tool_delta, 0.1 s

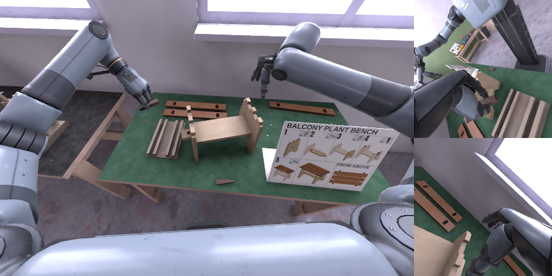R 219 340 517, 0 100 1, -6 -1 100, 96, tips 17 -13 122, 29 106 123, 6 107 125, -18 107 121. L -254 379 449, 10 99 11, -84 2 55, 3, tips 17 -33 124, 25 -59 125, 6 -45 64, -14 -43 57. Base. Camera 1442, 0 81 59, 100 0 0

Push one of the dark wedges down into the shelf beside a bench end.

R501500500500500500500t500500500i500499500m500500500r500500500 L501501500500500500497t502491498i499509497m500500500r500500499 B500500455
